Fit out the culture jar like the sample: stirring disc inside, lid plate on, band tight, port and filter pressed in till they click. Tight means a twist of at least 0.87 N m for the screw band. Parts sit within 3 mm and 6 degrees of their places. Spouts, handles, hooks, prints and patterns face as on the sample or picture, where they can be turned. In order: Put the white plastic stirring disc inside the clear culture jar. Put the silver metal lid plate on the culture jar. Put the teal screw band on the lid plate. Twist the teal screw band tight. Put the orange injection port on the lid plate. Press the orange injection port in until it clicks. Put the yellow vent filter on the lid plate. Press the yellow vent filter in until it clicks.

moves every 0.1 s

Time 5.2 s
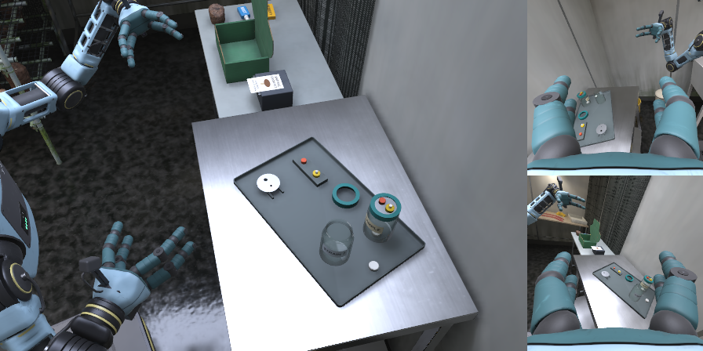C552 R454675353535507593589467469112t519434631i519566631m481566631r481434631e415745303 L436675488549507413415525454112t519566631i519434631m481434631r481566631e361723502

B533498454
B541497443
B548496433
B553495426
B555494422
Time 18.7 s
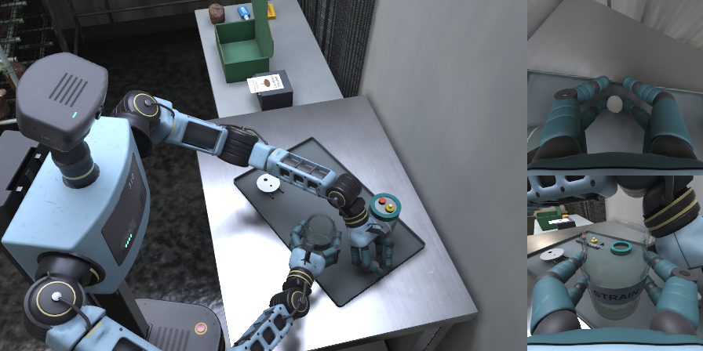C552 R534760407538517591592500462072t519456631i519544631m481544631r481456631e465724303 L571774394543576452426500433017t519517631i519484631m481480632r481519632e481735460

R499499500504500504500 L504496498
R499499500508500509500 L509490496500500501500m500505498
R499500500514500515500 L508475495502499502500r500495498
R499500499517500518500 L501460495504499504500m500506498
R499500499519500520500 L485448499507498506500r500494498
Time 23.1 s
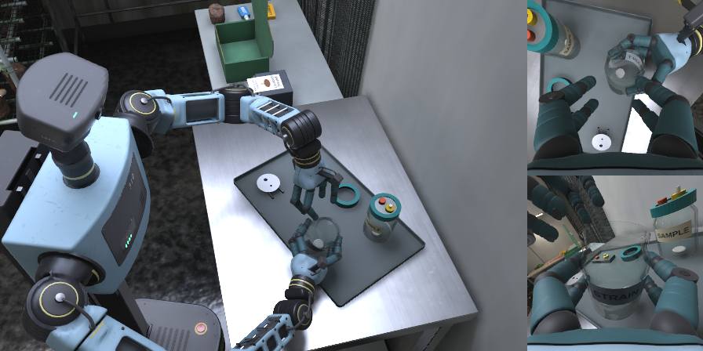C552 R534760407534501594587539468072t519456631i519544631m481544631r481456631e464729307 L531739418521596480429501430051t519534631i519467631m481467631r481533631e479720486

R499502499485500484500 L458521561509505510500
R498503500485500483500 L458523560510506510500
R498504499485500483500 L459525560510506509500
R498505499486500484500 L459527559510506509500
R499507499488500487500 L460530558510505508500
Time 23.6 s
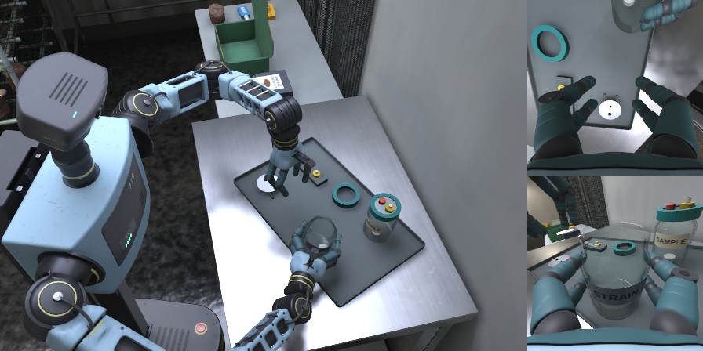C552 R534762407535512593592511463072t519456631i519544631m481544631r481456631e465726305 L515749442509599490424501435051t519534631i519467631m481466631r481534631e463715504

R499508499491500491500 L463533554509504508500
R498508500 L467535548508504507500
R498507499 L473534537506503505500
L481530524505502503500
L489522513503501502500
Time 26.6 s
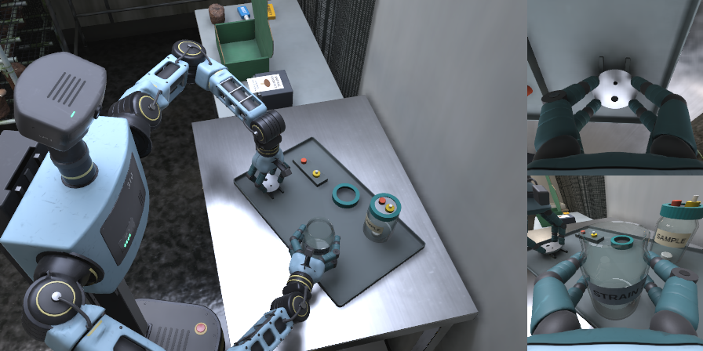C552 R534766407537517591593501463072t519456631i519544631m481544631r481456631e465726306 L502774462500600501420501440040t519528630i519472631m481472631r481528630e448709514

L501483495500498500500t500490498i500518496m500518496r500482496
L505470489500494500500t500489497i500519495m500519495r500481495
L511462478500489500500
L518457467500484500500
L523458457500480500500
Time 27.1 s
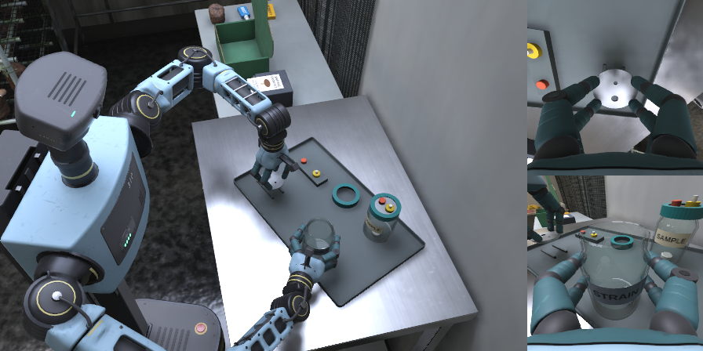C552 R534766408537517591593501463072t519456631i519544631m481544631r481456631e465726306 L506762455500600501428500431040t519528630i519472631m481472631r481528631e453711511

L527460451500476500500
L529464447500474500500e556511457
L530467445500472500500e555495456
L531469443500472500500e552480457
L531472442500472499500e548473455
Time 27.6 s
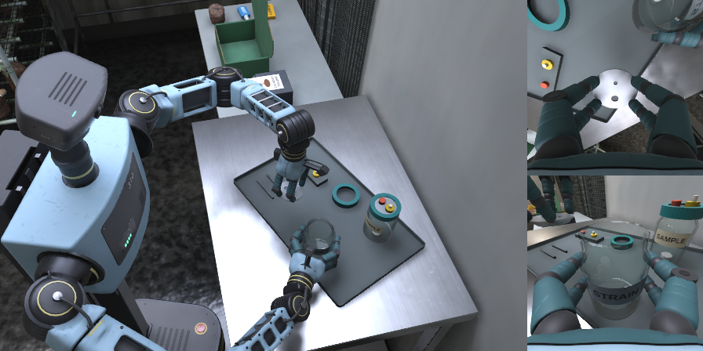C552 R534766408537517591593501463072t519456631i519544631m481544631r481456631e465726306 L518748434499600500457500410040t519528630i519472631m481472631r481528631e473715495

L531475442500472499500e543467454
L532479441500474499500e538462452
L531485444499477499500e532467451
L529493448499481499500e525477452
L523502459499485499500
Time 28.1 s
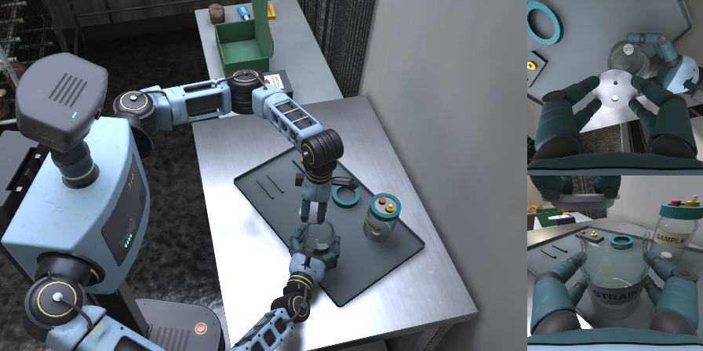C552 R534766407537517591593501463072t519456631i519544631m481544631r481456631e465726305 L530742412498600500487500401040t519528630i519472631m481472631r481528631e488703476

L515510472499490499500
L508513485
hold
hold
hold
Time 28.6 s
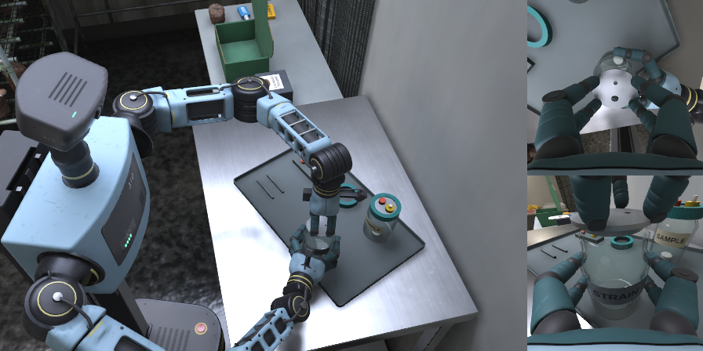C552 R534766407537517591593501463072t519456631i519544631m481544631r481456631e465726306 L533745407499600500494500400039t519528630i519472631m481472631r481528631e491703469

L499501500500500499500
L499500500
hold
L499500500
L499502501500499500500
L500505502500498501500
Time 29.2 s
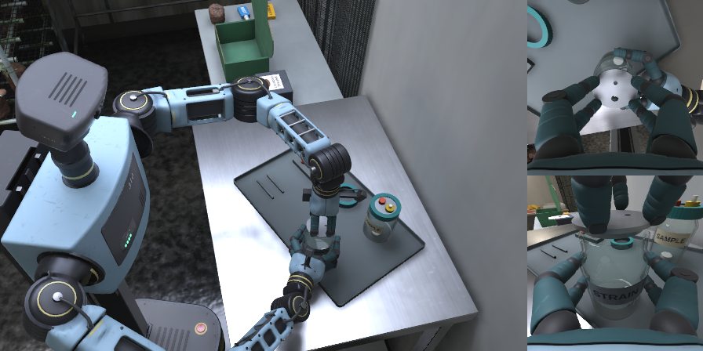C552 R534766407537517591593501463072t519456631i519544631m481544631r481456631e465726306 L533746407500600500494500400039t519528630i519472631m481472631r481528631e491703470

L500507502
L499508501
L499506500
hold
hold
hold
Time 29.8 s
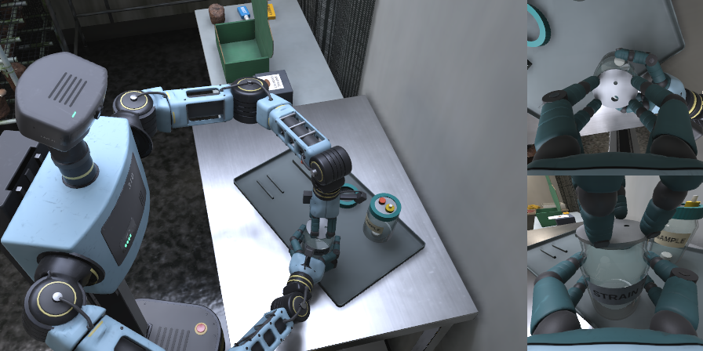C552 R534766407537517591593501463072t519456631i519544631m481544631r481456631e465726306 L534748408499600500496500400039t519528630i519472631m481472631r481528631e491704470

Lt499492498i500514496m500514496r500486496
Lt499500500i500502499m500502499r500497499
Lt499505500i500495500m500495500r500505500
Lt499506501i500493501m500493501r500506501
Lt500507501i500492501m500492501r500507501
Li500493501r500506501
Li500497500m500498500r500504500
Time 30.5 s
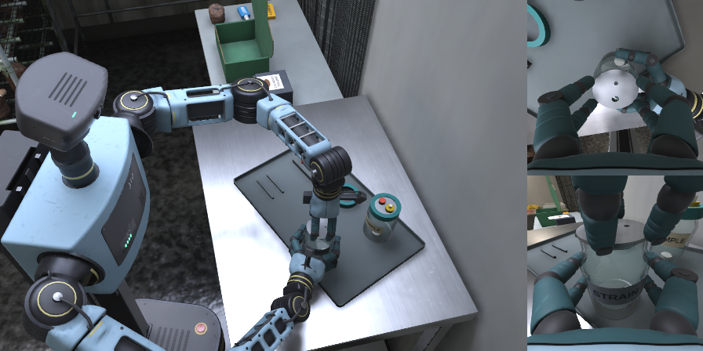C552 R534766407537517591593501463072t519456631i519544631m481544631r481456631e465726306 L534748408499600500496500400053t518535631i519465631m481465631r481534631e491704470

L499499500t500499500i500500499m500501500r500501500
L499493500i500503500m500503500r500498500
L500487502500499500500t500496499i500506499m500506499r500493499
L505481512500495500500t500500499i500502500m500502499r500497499
L512480524500491499500t500503500i500497500m500496500r500502500
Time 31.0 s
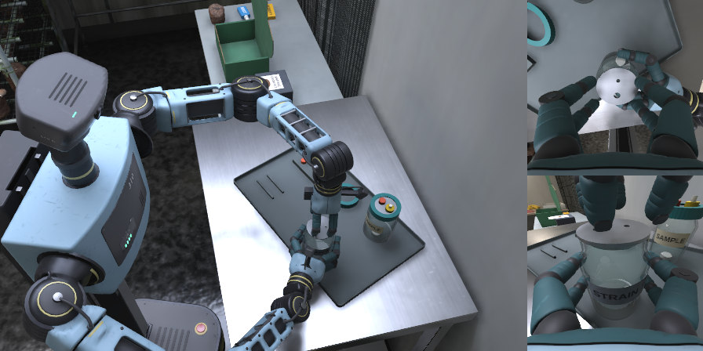C552 R534766407537517591593501463072t519456631i519544631m481544631r481456631e465726306 L534746408499600500497500400048t519533631i519468631m481469631r481532631e491703470

L520486540501485499500t500516500i500483500m500482500r500517500
L526494551501481499500t500515500i500483500r500517500
L529504557500476500500m500487500
L530512559500473500500
L530520558500471500500t500502500
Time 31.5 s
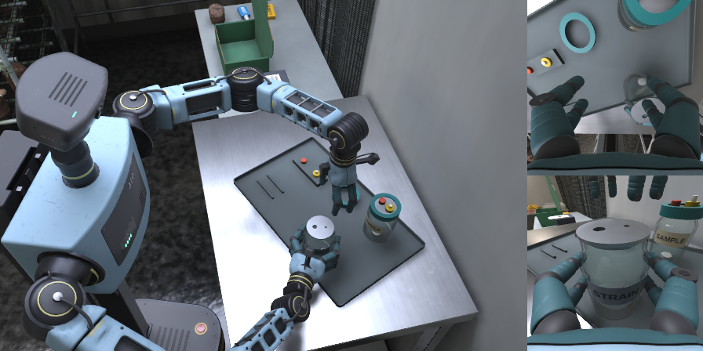C552 R534766407537517591593501463072t519456631i519544631m481544631r481456631e465726306 L545744429499600499527500404081t519549631i519451631m481451631r481549631e488701477

L529526556501471499500
L526534552501471499500
L523541548501473499500
L518545538501477499500
L513545527501482499500
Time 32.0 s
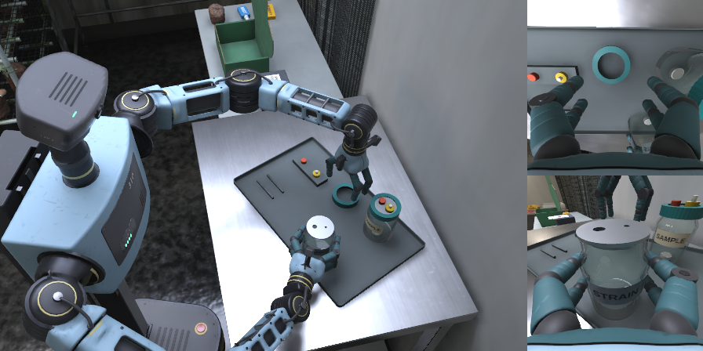C552 R534766407537517591593501463072t519456631i519544631m481544631r481456631e465726305 L556759448499600499559500419083t519550631i519451631m481451631r481549631e486705480

L508538516501487499500
L503530507500492499500
L500518503500495499500
L499509500
hold
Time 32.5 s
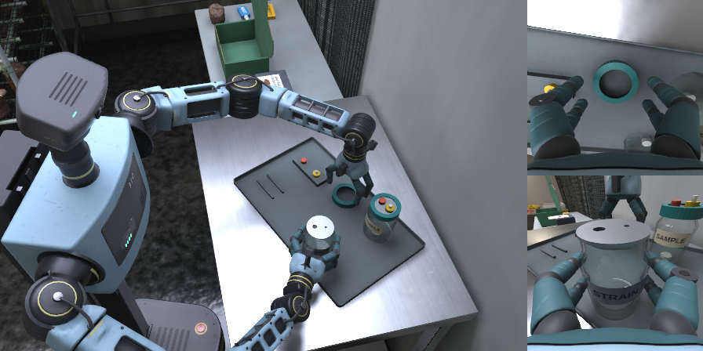C552 R534766407537517591593501463072t519456631i519544631m481544631r481456631e465726305 L557768451500600500567500426083t519550631i519451631m481451631r481549631e486709480

hold
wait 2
Rt500524497i500463493m500463493r500537493 L499503499
Rt500539490i500443478m500442478r500557478 L498509499
Rt500546484i500435467m500434467r500565467 L498515499501501500500
Ri500435467 L498519499
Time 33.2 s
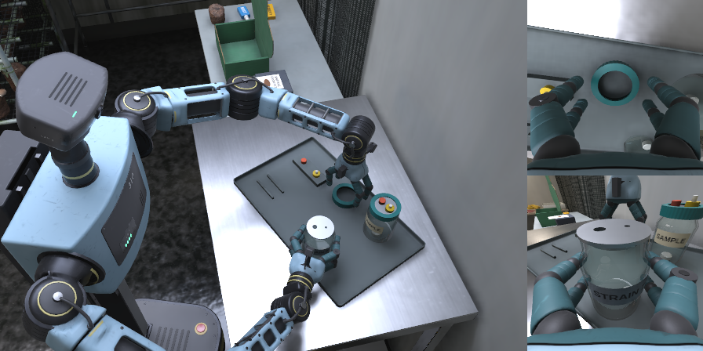C552 R534766407537517591593501463070t519457631i519543631m481544631r481457631e465726305 L557770451500600500567500426083t519550631i519451631m481451631r481549631e486710479

Rm500434466 L499518499
Rt500545485 L499516499t500494500i500506500m500505500r500494500
L499510499
L499506500t500494500
L499502500t500494500i500506500m500505500r500495500
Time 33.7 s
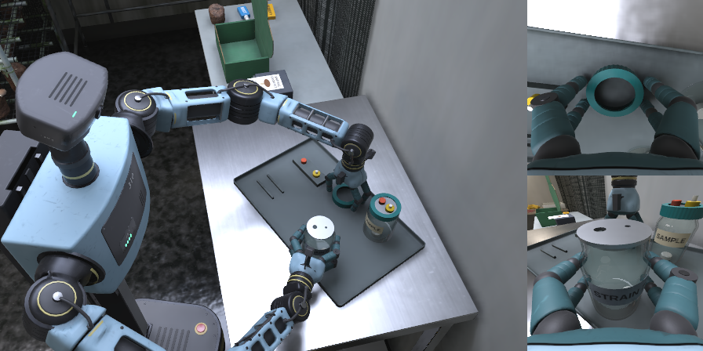C552 R534766407537517591593501463069t519458630i519543631m481544631r481458631e465726305 L557777451500600500566500425072t519544631i519456631m481455631r481544631e486713478

Lt500494500i500506500m500505500r500495500
Lt500494500i500506500m500505500r500495500
Lt500494500i500505500m500505500r500495500
Lt500499500i500501500m500501500r500499500
Lt500482497i500528495m500527495r500473495
Lt500466490i500551480m500551481r500450481
Lt500454480i500563462m500564463r500438463
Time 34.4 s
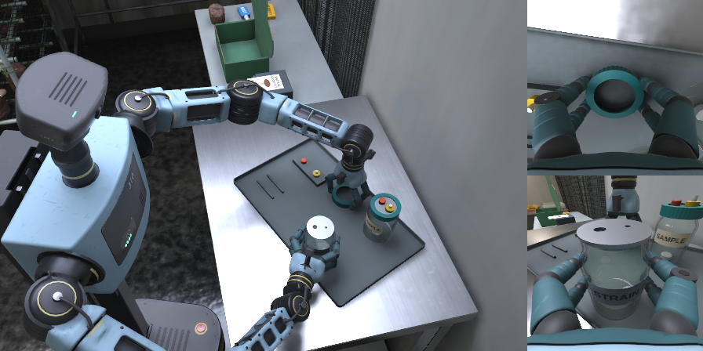C552 R534766407537517591593501463069t519458630i519543631m481544631r481458631e465726305 L557777451500600500567500425059t519537630i519462631m481460631r481538631e486713478

Lt500456482i500562463m500563464
hold
Lt498458483r500440464
hold
L498495499500499500500
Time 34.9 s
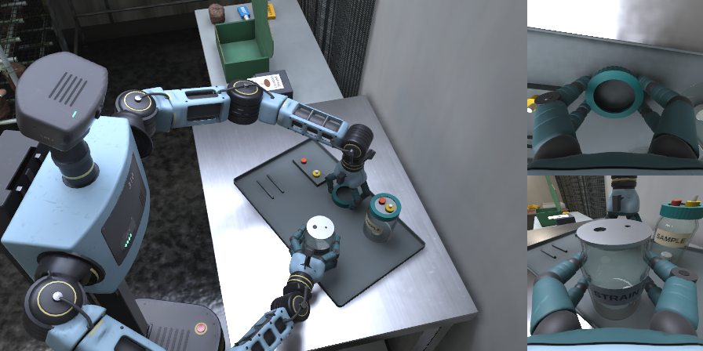C552 R534766407537517591593501463069t519458630i519543631m481544631r481458631e465726305 L557777451500600500567500425057t520535630i519462631m481461631r481537631e486713478

L498489499500498500500
L496479495500492500500
L493471488500482500500
L489464479501469500500
L484460472502456501500
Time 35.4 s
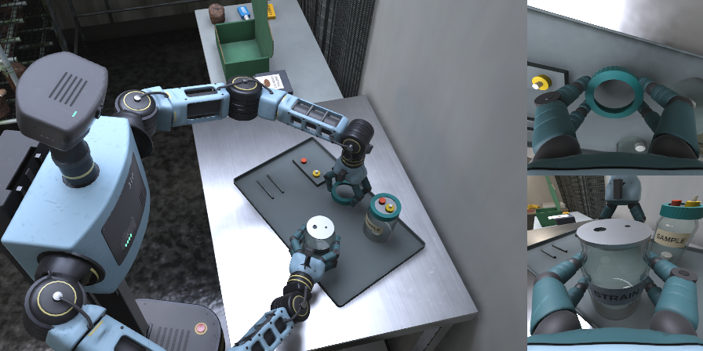C552 R534766407537517591593501463069t519458630i519543631m481544631r481458631e465726305 L556770448500600501577500437057t519535630i519462631m481461631r481537631e486710480

L482459468502446502500
L481461467502440502500
L481463467501437502500
L481466467501436502500
L481468467501436503500
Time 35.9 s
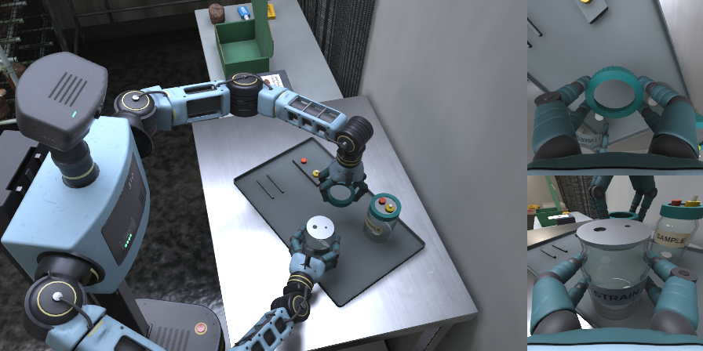C552 R534766407537517591593501463069t519458630i519543631m481544631r481458631e465726306 L549755436497600502600502509057t519535630i519462631m481461631r481537631e487707478

L481470466500436503500
L481471465500436503500
L480472464499436503500e506493488
L478474462499436503500e505490490
L476476459498437503500e505491490
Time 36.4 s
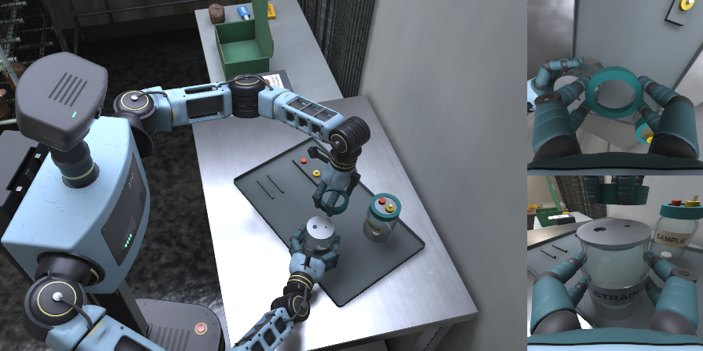C552 R534766407537517591593501463069t519458630i519543631m481544631r481458631e465726305 L542745424494600498564505577057t519535630i519462631m481461631r481537631e489704474

L476486459498441503500e503495492
L478500462498449502500e503503491
L483512471498460502500
L489519481499472501500
L494517491499483501500
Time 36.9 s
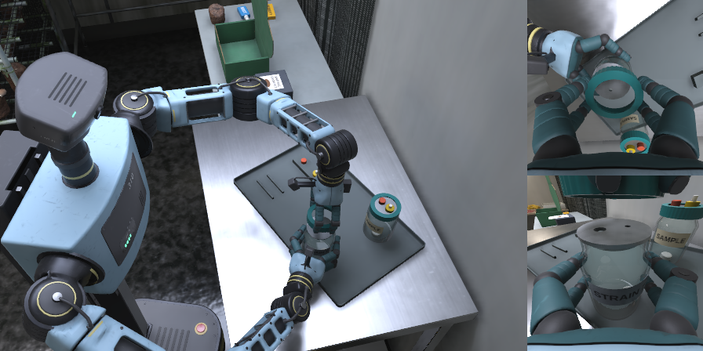C552 R534766407537517591593501463069t519458630i519543631m481544631r481458631e465726306 L534743409495600492495508600057t519535630i519462631m481461631r481537631e490705472

hold
hold
hold
hold
hold
L499503500500500499500
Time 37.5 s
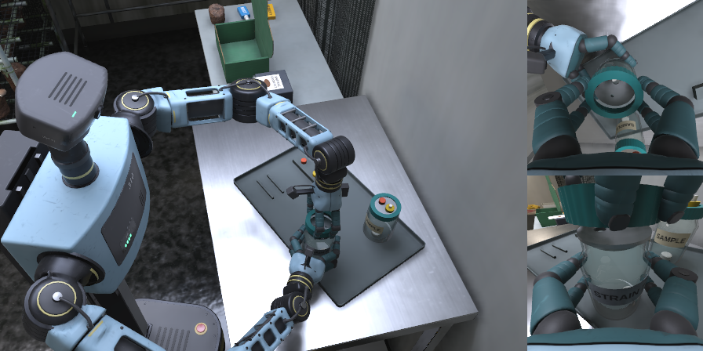C552 R534766407537517591593501463069t519458630i519543631m481544631r481458631e465726306 L534746408495600491488508599057t519535630i519462631m481461631r481537631e490706472

L499506499
L498508498
L498507497501500499500
L498506497503500498500
L498506498505500497500i501562462m501563463r501440463
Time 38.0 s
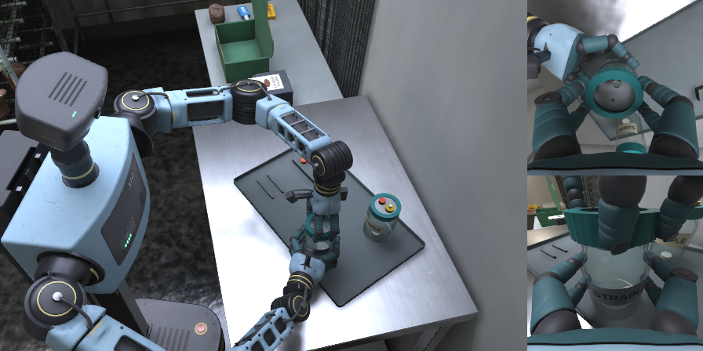C552 R534766407537517591593501463069t519458630i519543631m481544631r481458631e465726306 L533749407497600493488507599057t519535630i519462631m481461631r481537631e489707472

L498506499506500497500
L499506500506500497500
L499504500
Li501561462m501562464r501440463
Li501561462m501562464r501440464
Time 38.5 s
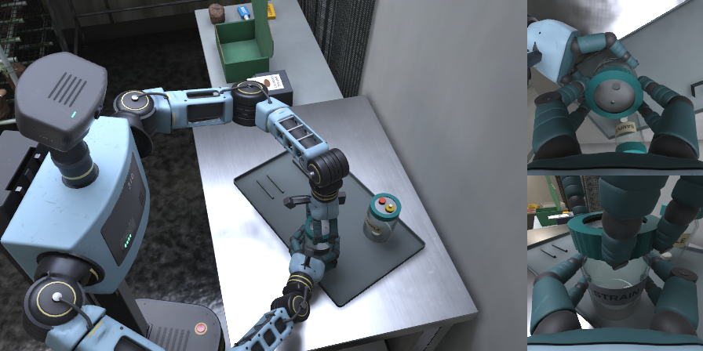C552 R534766407537518591593500463069t519458630i519543631m481544631r481458631e465726306 L533750407500600499488501599057t519535630i519462631m481461631r481537631e490707470

Li501561462m501562464r501440464
Li501561462m501563463r501440463
Li501561462m501563463r501440463
L499501500500512500500i501561462m501562464r501440464
L499501500500533500500i501561462m501562464r501440464
L499501500500554500500i501561463m501562464r501440464
L499502500500567500500i501561462m501563463r501440463
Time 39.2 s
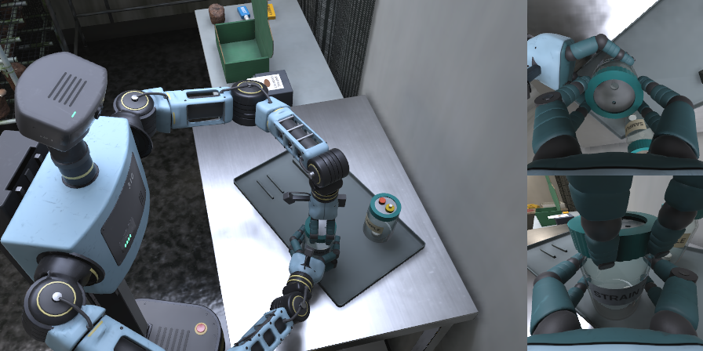C552 R534766407537518591593500463069t519458630i519543631m481544631r481458631e465726305 L533750407500600499513501599057t519535630i519462631m481461631r481537631e490706470

L498502500500572499500i501561462m501563463r501440463
L498502500500574499500i501561462m501562463r501440463
L498501500500575499500i501561463m501562464r501440464
L498501500500575499500i501561462m501563463r501440463
L498502500500575499500i501561462m502563463r502440463
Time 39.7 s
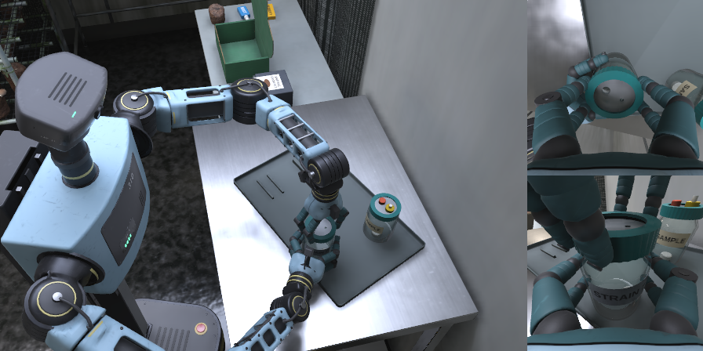C552 R534766407537517591593500463069t519458630i519543631m481544631r481458631e465726305 L534751407500600499590500544057t519536630i519463631m481461631r481537631e490705471

L498502500500575499500i502561462m502563463r502440463
L498501500500575499500i502561462m502562463r502440463
L498501500500575499500i502561462m502562463r502440463
L498502500500575499500i502561462m502562463r502440463
L497502500500575499500i502561462m502562463r502440463
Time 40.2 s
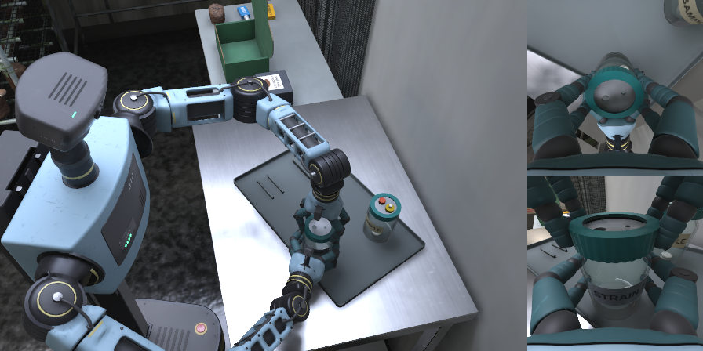C552 R533766407537517591593500463069t518458630i519543631m481544631r481458631e465726305 L534751407500600499586500448057t519536630i519463631m481461631r481537631e490704470

L497501500500575498500i502561462m502562463r502440463
L497501500499575498500i502561462m502562463r502440463
L498501501499575499500i502561462m502562463r502440463
L498501501499575499500i502561462m502562463r502440463
L498502501499575499500i502561462m502562463r502440463
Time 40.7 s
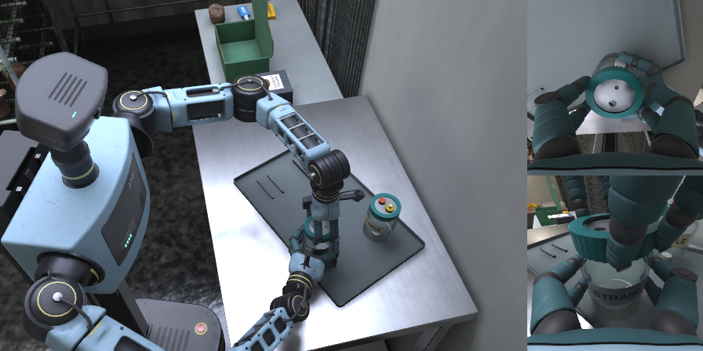C552 R533766407537518591593500463069t518458630i519543631m481544631r481458631e465726305 L534751407500600500503500400057t519536630i519463631m481461631r481537631e490703470

L498502501499575499500i502561462m502562463r502440463
L498501501499575499500i502561462m502562463r502440463
L498501501499575499500i502561462m502562463r502440463
L498501501499575500500i502561462m502562463r502440463
L498502501499575500500i502561462m502562463r502440463
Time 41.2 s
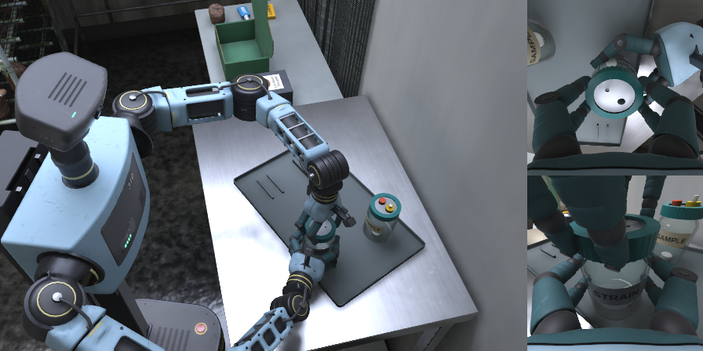C552 R533766407537518591593500463069t518458630i519543631m481544631r481458631e465726306 L533751407501600500423500436057t519536630i519462631m481461631r481537631e490702471

L498502501499575500500i502561462m502562463r502440463
L498501501499575500500i502561462m502562463r502440463
L499501501499575500500t499458484i502561463m502562464r502440464
L499502501500575500500i502561463m502562464r502440464
L499502501500563500500t499477495i502537489m502537490r502464489
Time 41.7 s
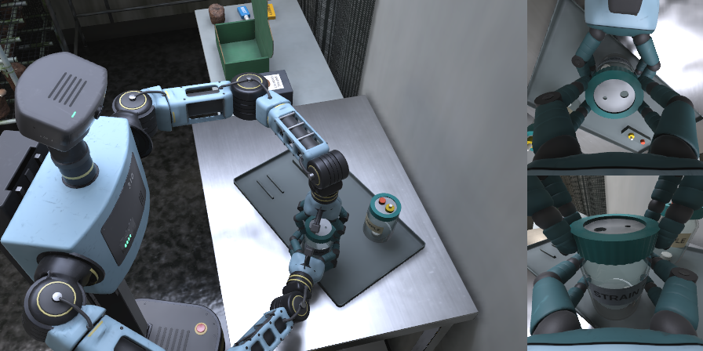C552 R534766407537518591593500463069t519458630i519543631m481544631r481458631e465726306 L533751407500600499408501540057t520535630i519462631m481461631r481537631e490702471

L499502501500541500500t499500500i500500499m500499500r500499500
Lt500502500i500498500m500498500r500502500
Lt500504500i500497500m500496500r500504500
Lt500511500i500492500m500492500r500510500
L499501500499501500500t499512501i500491501m500491500r500511500
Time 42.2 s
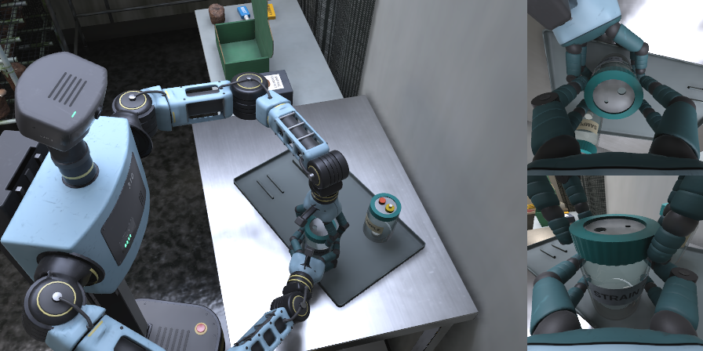C552 R534766407537518591593501463069t519458630i519543631m481544631r481458631e465726306 L533752407500600499428501569068t520541630i519457630m481456631r481541631e490702471

L499499500t499508501m500495500r500507500
L499497500t499502501i500498500m500499500r500502500
L499496500i500501500m500502500
L499496500
L499497500500489500500t500499500
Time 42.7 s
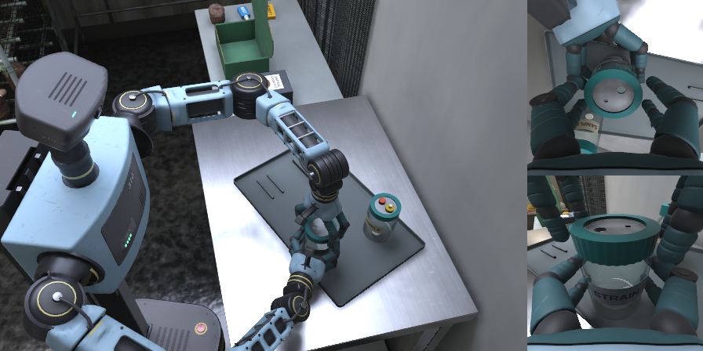C552 R534766407537517591593501463069t519458630i519543631m481544631r481458631e465726305 L533751407500600499428501570081t519548631i519452631m481452631r481548631e490701471

L499498500500469501500i500501500
L499499500500450501500
L499499500500437501500
L499500500500433501500
L499500500500431501500
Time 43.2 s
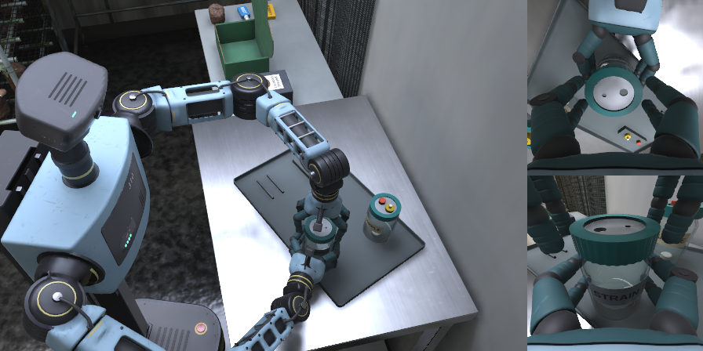C552 R534766407537517591593501463069t519458630i519543631m481544631r481458631e465726306 L533751407500600499401500517079t519548631i519452631m481452631r481548631e490702471

L499500500500431501500
L499499500500430501500
L498499500500430501500
L498499500500430501500
L498499500500431501500
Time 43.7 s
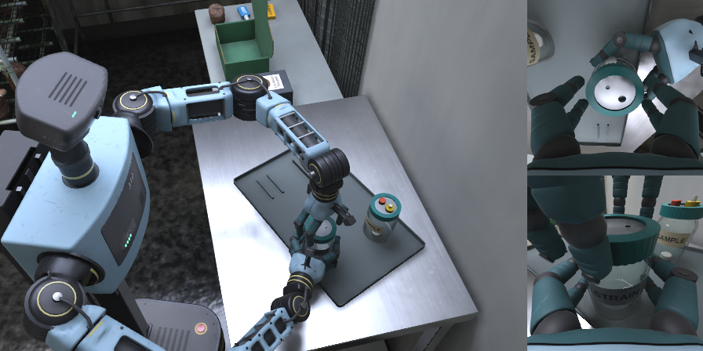C552 R534766407537517591593501463069t519458630i519543631m481544631r481458631e465726305 L533751407500600498429499430079t519548631i519452631m481452631r481548631e490703471

L499500500501431501500
L499500499501431501500
L499500499501431500500
L499499499500431500500
L499499500500431500500
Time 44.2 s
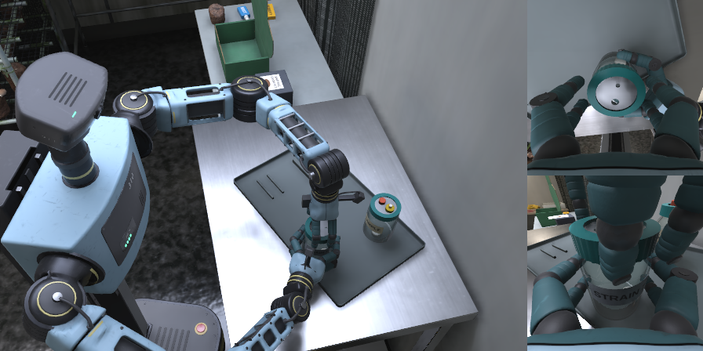C552 R534766407537517591593501463069t519458630i519543631m481544631r481458631e465726306 L533751407500600499514499401079t519548631i519452631m481452631r481548631e490704471

L499499500500430501500
L499500500500430501500
L499500500500442501500
L499500500500462500500
L499499500500481500500
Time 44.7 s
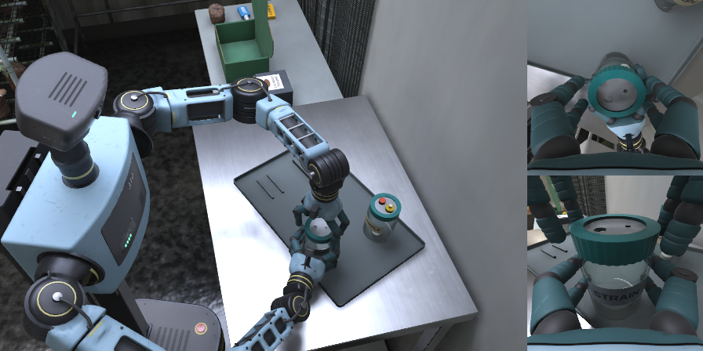C552 R534766407537517591593501463069t519458630i519543631m481544631r481458631e465726306 L533751407500600499583499445079t519548631i519452631m481452631r481548631e490705471

hold
hold
hold
Lt500495500i500505500m500505500r500494500
hold
Lt500495500i500505500m500505500r500494500
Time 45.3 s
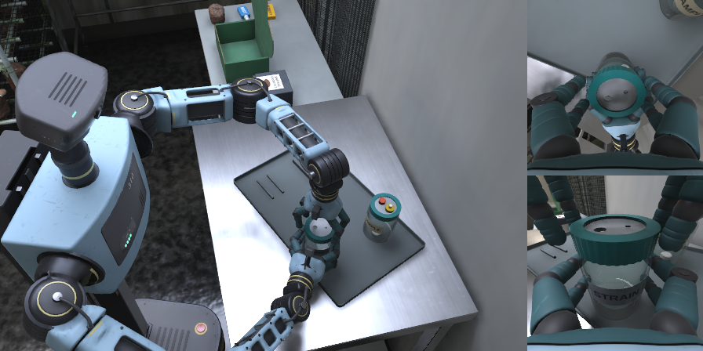C552 R534766407537517591593501463069t519458630i519543631m481544631r481458631e465726306 L533751407500600499587499450073t519544631i519455631m481455631r481544631e490705471

Lt500495500i500505500m500505500r500494500
Lt500495500i500505500m500505500r500494500
L499500500t500499500i500505500m500505500r500499500
L498501500t500501500i500505500m500505500
L498502500i500505500m500505500
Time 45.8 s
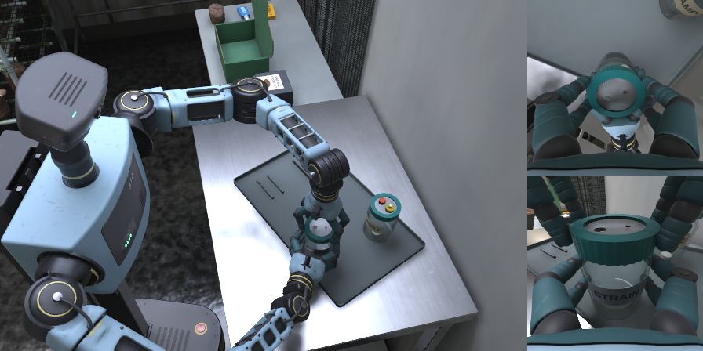C552 R534766407537517591593501463069t519458630i519543631m481544631r481458631e465726305 L533751407500600499587499450064t519542631i519461631m481461631r481542631e490705471

Lt500492499i500511499m500511499r500487499
L499502500t500472495i500537490m500537490r500459490
Lt500457485i500555472m500555472r500440472
Lt500454481i500560463m500560463r500436463
L498501500500504500500t499456482m500560463r500437464
L498501500500522500500i500561462r500438464
